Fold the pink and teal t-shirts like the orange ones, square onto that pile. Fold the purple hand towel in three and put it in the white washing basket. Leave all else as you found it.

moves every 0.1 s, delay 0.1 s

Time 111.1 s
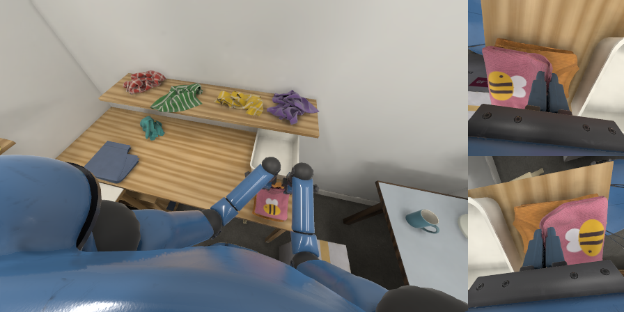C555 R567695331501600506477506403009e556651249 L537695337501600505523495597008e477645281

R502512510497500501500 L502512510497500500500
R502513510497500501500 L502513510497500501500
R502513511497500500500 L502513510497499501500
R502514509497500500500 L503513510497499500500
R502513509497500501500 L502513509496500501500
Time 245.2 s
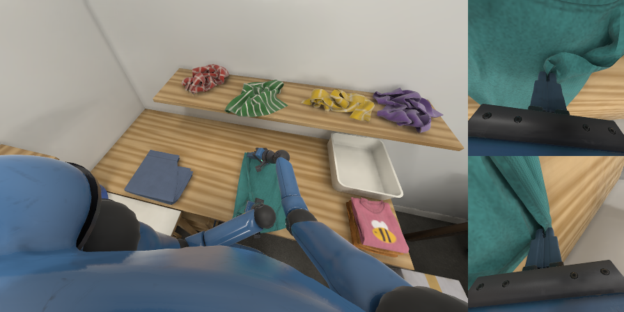C555 R521692386441563551435426517004e555639278 L521692310495590543405483524003e451653257

R502496499 L502500499497500498500
R502497499 L502500500498500498500
R502498499 L502500500498500498500
R502498499 L502500499498500498500
R503498499500500499500 L504499499498500497500
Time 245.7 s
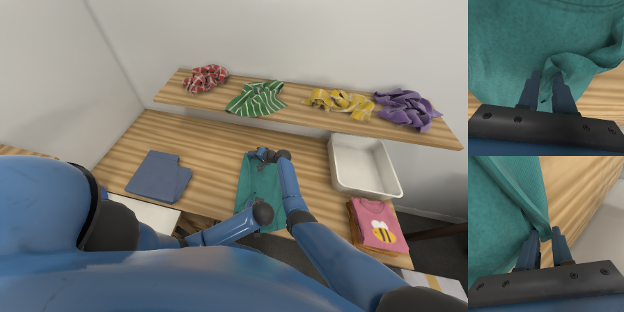C555 R523691385441563551435426517023e555640277 L523692310498592539404488525024e451653257

R506499498500500498500 L506499498497499496500
R509499497500500498500 L509499497497499495500
R512499496499500498500 L511499497497500495500
R514498496499500497500 L510498498496500495500
R515498495499499497500 L509498498496500495500
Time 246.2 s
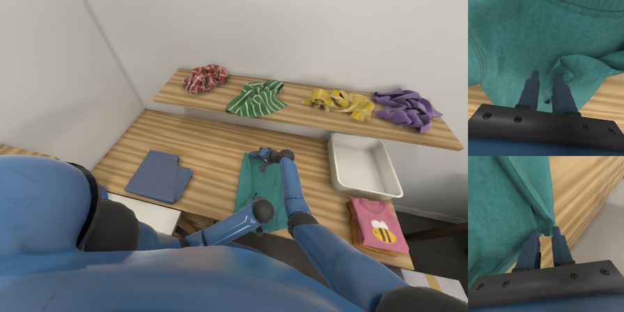C555 R528690384444566550432429518023e556641275 L527692309506594533403498525024e452653258

R516497493499500494500 L508497499498500495500
R517495491498500491504 L507494500499500495503
R518492487497500489500 L506491500499500495500
R519490485497500489506 L505488502500500495500
R520489483497500489500 L505485504500500495500
